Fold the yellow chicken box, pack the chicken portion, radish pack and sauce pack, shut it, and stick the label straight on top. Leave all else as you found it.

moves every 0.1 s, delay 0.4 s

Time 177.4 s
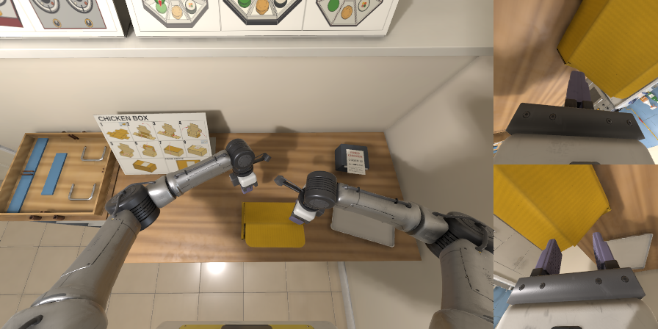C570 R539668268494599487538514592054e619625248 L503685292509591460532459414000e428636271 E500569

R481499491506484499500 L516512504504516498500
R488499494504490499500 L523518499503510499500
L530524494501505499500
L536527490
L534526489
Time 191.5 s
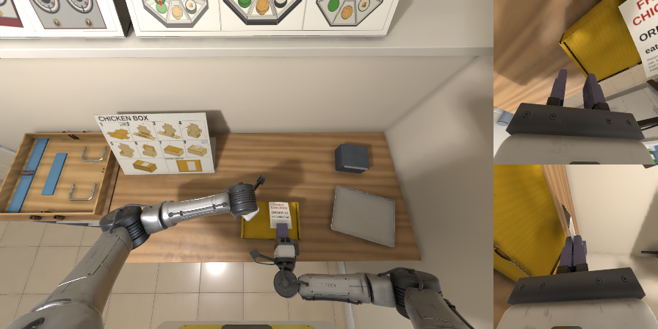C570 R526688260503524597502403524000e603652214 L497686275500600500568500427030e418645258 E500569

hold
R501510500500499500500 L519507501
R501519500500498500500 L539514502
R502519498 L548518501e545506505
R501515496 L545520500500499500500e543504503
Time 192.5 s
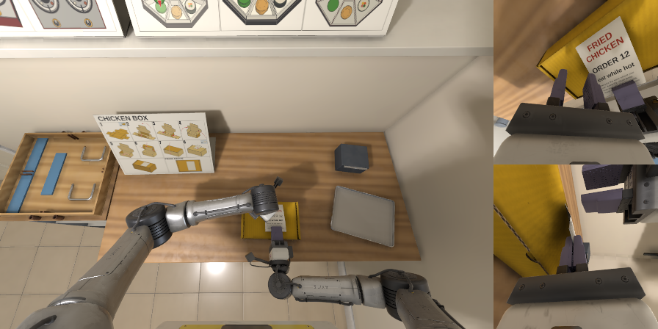C570 R527697259502524597501403524000e601653213 L520696275499600500569500428030e440647258 E500569

R500500499
hold
R500499500
hold
hold
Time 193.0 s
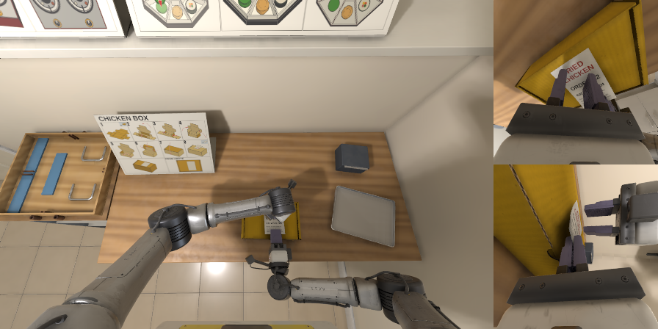C570 R527701257501524597501403524013e600654212 L526700275500600500569500427030e447648257 E500569

R500500500
hold
hold
R500500488 L501503499
R501500476500500500540e500501490 L502507499
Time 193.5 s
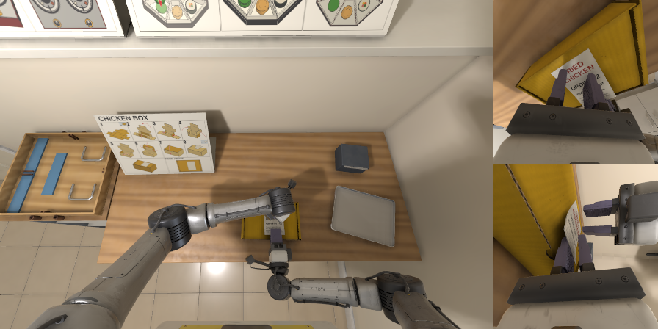C570 R527700257501524597501403524013e600654212 L526700275500600500569500427030e446648257 E500569

R504499470500500500540e503499488 L502508498
R511498472500501500540e508496487 L502508499
R524496476500500500540e519490488 L502509500
R536494480500500500540e529484491 L501510499
R544494489500500499540
R545494496500500500540 L501503499
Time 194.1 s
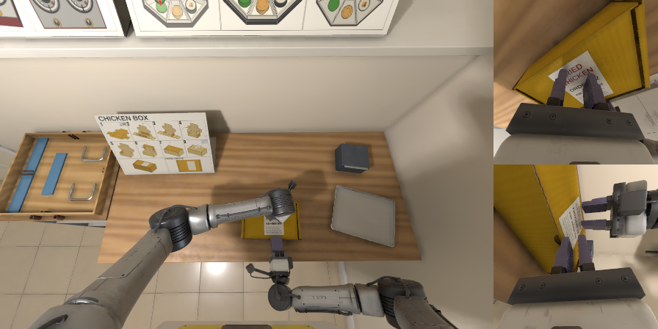C570 R528700248501524597501403524013e602653207 L527702274500600500569500427030e448648257 E500569

R546495500500500500540 L501496493
R547495501500500500540 L500489486
R547495502500500500537e529472503 L500490479
R547496503e527471504 L499498475
R547496503e525471502 L499506476
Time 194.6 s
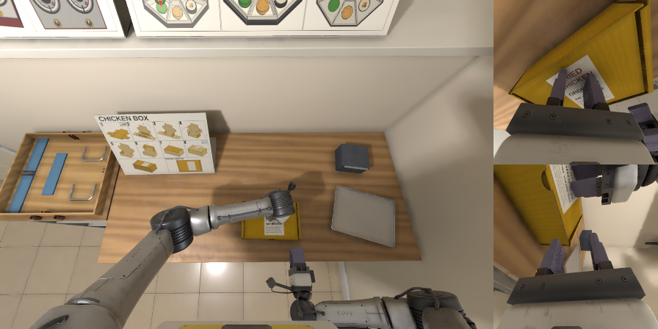C570 R551697240501525597501403525057e619641204 L527704273500600500569500428030e448649256 E500569

R544496501e521473500 L500510480
R527497501 L501510490
R509499501 L500508496
hold
L498504500
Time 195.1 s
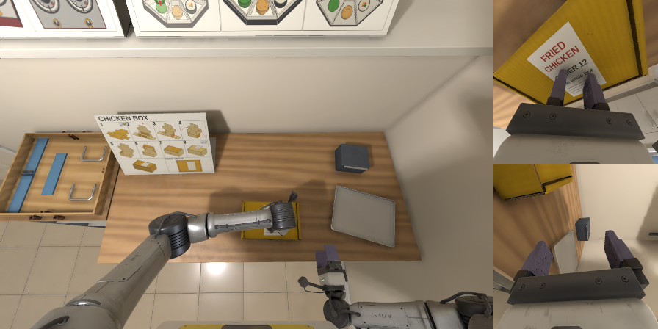C570 R576694241501525597501403525094e633626205 L527703262500600500569500428030e446652251 E500569

hold
hold
hold
hold
L497485500
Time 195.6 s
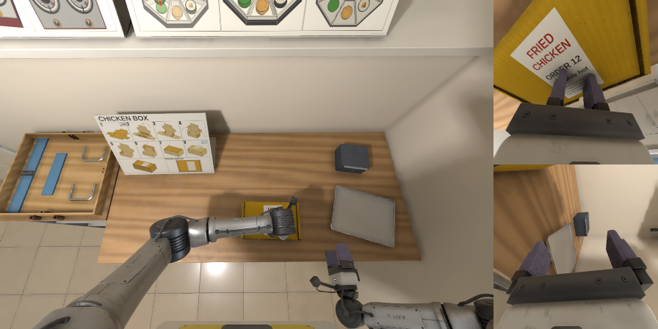C570 R578694241501525597500403525094e634624205 L527705261500600501569500427030e446652250 E500569

L494467500499500500540
L483466503500500500540
L468478505500500500540
L457487505500500501540e459494506
L453491505500500501540
L452492507500500500540
L452492506499500500540
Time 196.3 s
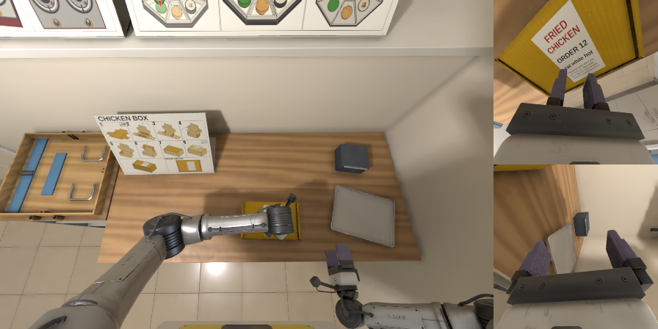C570 R578694241501525597500403525094e634624205 L517692262500600500569500427033e438651253 E500569

L452493505499500500539
L453493506
L453492506
L453492506
L453492506
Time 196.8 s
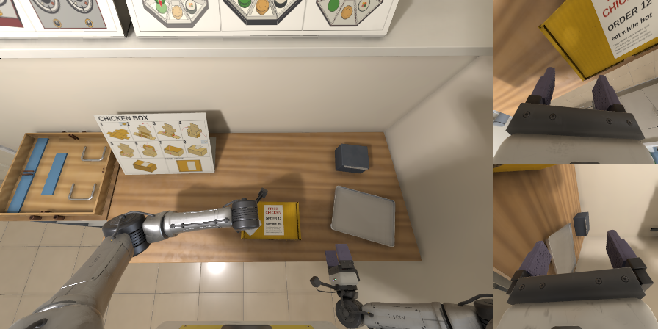C570 R578694241501525597501403525094e634624205 L491688265500600500569500427074e413646253 E500569

L456493505e460477492
L472496503
hold
hold
hold
